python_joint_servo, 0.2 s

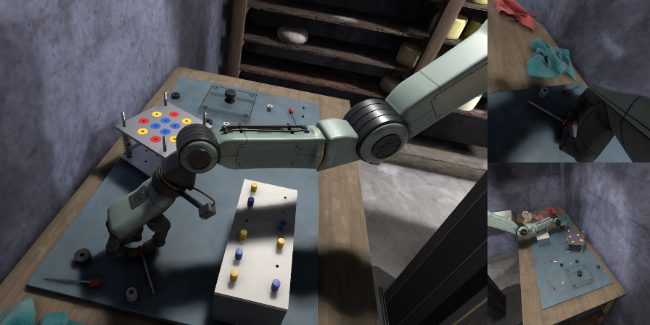R joints -22 39 53 9 -56 -14, 753 316 897, 0 0 -100, 83 55 0, 0, tips 22 41 128, 25 68 131, 8 52 84, -13 48 74. Torso joints 732. Base. Camera 547 664 1493, 5 -75 -66, -98 -17 12
arm.servo_j([-0.379, 0.676, 0.926, 0.152, -0.976, -0.252])
arm.gripper.move(0.000)
arm.move_thumb(0.022, 0.041, 0.128)
arm.move_index(0.025, 0.068, 0.131)
arm.move_middle(0.008, 0.052, 0.084)
arm.move_ring(-0.013, 0.048, 0.074)
torso.move(0.732)
base.move(0.000, 0.000, 0.000)

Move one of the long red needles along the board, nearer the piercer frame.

arm.servo_j([-0.378, 0.672, 0.971, 0.149, -1.017, -0.246])
arm.move_thumb(0.023, 0.044, 0.127)
arm.move_index(0.025, 0.065, 0.129)
arm.move_middle(0.008, 0.052, 0.080)
arm.move_ring(-0.013, 0.048, 0.071)
